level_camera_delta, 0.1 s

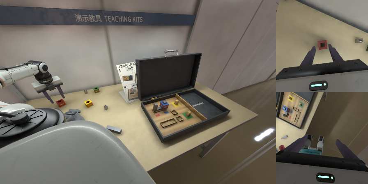R 341 59 63, 0 100 0, 66 0 -75, 128. L -579 425 511, -20 97 16, 60 -1 80, 58. Base. Head 49 36. Camera 1294, 0 58 81, 100 0 0

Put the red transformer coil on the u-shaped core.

R500500500 L498512506
